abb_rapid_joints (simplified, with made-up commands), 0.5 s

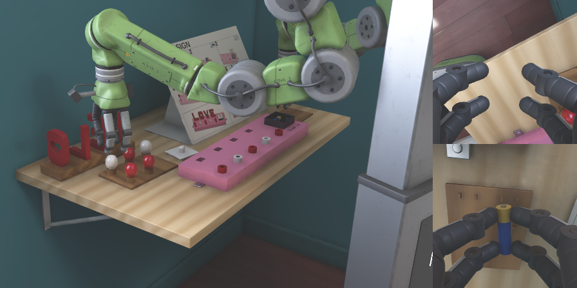R joints 19 34 19 38 144 111 102, 607 -376 52, -1 -1 -100, 92 40 -1, 8, tips 18 -12 146, 18 12 146, -18 12 146, -18 -12 146. L joints 33 -27 87 53 120 147 -106, 405 404 176, 0 0 -100, 97 -23 0, 30, tips 18 23 147, 18 -23 147, -18 -23 147, -18 23 147. Torso joints 762. Base. Camera -691 1073 732, 68 -61 -40, -65 -76 4
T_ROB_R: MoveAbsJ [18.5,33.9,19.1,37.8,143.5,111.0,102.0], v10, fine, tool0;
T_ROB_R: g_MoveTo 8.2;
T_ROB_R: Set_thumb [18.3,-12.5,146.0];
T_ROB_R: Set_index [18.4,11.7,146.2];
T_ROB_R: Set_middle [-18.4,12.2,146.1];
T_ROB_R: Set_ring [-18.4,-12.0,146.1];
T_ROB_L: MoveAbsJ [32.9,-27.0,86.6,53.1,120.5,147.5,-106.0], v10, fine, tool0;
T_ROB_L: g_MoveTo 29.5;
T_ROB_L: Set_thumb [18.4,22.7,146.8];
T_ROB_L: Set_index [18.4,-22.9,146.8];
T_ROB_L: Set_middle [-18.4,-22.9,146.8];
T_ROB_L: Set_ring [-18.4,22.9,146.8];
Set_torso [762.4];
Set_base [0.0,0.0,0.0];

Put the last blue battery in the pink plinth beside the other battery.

T_ROB_R: MoveAbsJ [14.5,24.2,35.5,34.9,132.6,124.9,45.3], v150, fine, tool0;
T_ROB_R: g_MoveTo 0.0;
T_ROB_R: Set_thumb [18.3,-3.6,142.1];
T_ROB_R: Set_index [18.4,-2.5,140.1];
T_ROB_R: Set_middle [-18.4,-1.8,140.3];
T_ROB_R: Set_ring [-18.4,2.0,140.3];
T_ROB_L: g_MoveTo 30.0;
T_ROB_L: Set_thumb [18.4,22.8,146.9];
T_ROB_L: Set_index [18.4,-23.2,146.9];
T_ROB_L: Set_middle [-18.4,-23.2,146.9];
T_ROB_L: Set_ring [-18.4,23.2,146.9];
Set_base [0.0,0.1,0.0];
